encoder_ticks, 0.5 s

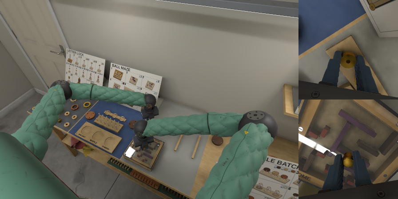R joints 93 18 -118 118 -102 65 -123, 547 73 52, 0 0 -100, 71 -70 0, 17. L joints 76 39 -97 101 75 -76 109, 755 141 23, 0 0 -100, 71 -70 0, 24. Torso joints 777. Base. Camera 148 -209 989, 59 34 -73, 47 -88 -4
3107,2248,702,3393,891,2783,651,17,2912,2496,943,3194,2905,1181,3293,24,777,0,0,2048

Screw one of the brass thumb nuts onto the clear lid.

3106,2248,702,3393,891,2783,651,32,2912,2496,943,3194,2905,1181,3293,0,777,0,0,2048
